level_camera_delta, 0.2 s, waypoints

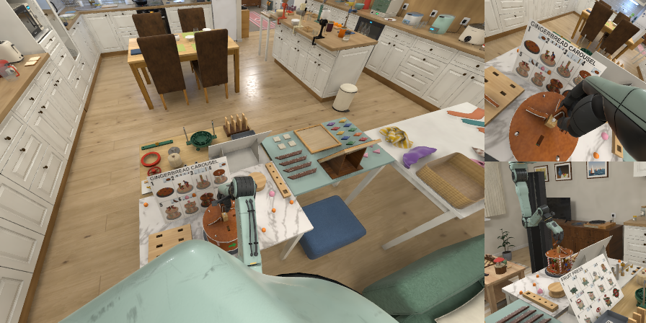R -74 775 382, -6 97 -25, -37 21 90, 4, tips 19 44 148, 31 67 150, 7 66 150, -13 51 68. Base. Head 54 50. Camera 1038, 0 77 64, 100 0 0

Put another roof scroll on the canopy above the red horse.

R529533508499499500496t504527489i497486494m500486492r500500500 B500500500
